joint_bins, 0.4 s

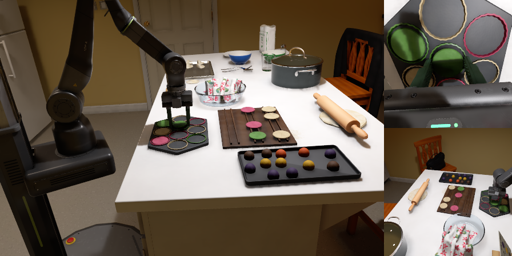R joints 11 31 105 0 45 -75, 433 -141 30, -1 0 -100, 89 -45 -1, 56. Torso joints 441. Base. Camera 55 -1146 503, 36 83 -42, 90 -42 -7

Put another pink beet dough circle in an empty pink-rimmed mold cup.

128 126 128 128 130 128 157 128 128 128 128
